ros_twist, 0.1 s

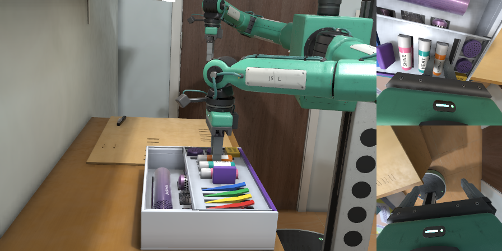R 458 -252 242, 1 0 -100, 0 -100 0, 110. L 375 544 92, 0 0 -100, 20 -98 0, 25. Base. Camera 338 1508 448, 11 -95 -28, -99 -12 5

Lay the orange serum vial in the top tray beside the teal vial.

right_twist: {linear: {x: 0.000, y: 0.000, z: 0.000}, angular: {x: 0.00, y: 0.00, z: 0.00}}
right_gripper: {position: 0.110}
left_twist: {linear: {x: 0.004, y: -0.001, z: -0.003}, angular: {x: 0.00, y: 0.00, z: 0.00}}
left_gripper: {position: 0.021}
cmd_vel: {linear: {x: 0.000, y: 0.000}, angular: {z: 0.00}}
